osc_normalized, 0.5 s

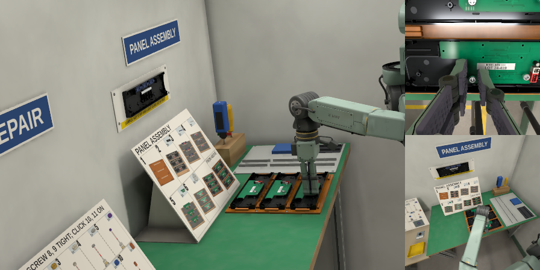R 472 219 34, 1 1 -100, 13 -99 0, 13. Base. Camera -59 1842 694, 45 -85 -27, -89 -44 -13

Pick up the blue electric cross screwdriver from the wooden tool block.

[-0.001, 0.000, 0.099, 0.000, 0.000, 0.000, 0.76, 0.000, 0.000, 0.000]
